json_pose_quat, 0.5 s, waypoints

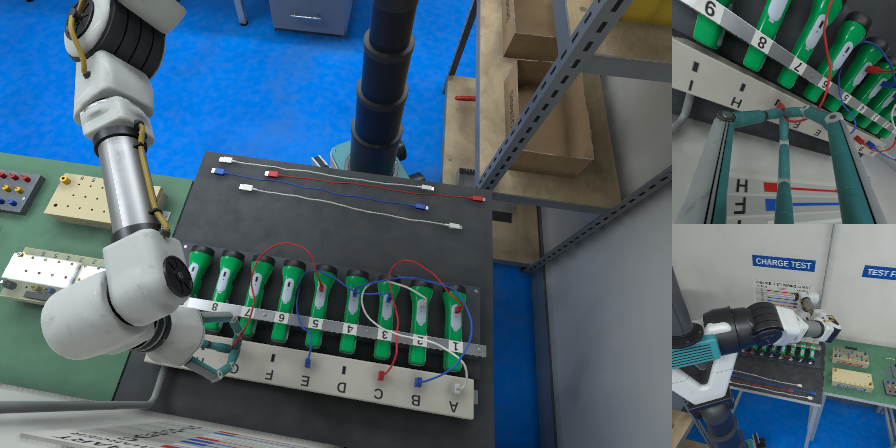R 521 -563 899, 11 24 -96, 53 81 26, 1, tips 0 -8 198, 6 3 199, -4 3 199. Base. Camera 668 -429 1594, -39 16 -91, 40 92 0
{"arm": {"position": [0.521, -0.563, 0.899], "rotation": [0.022, 0.280, 0.951, 0.131], "gripper": 0.001, "thumb": [0.000, -0.008, 0.198], "index": [0.006, 0.003, 0.199], "middle": [-0.004, 0.003, 0.199]}, "base": [0.000, 0.000, 0.000]}

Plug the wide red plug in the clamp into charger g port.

{"arm": {"position": [0.520, -0.564, 0.897], "rotation": [0.022, 0.282, 0.950, 0.133], "gripper": 0.000, "thumb": [0.000, -0.004, 0.197], "index": [-0.003, -0.002, 0.195], "middle": [0.004, -0.002, 0.195]}}
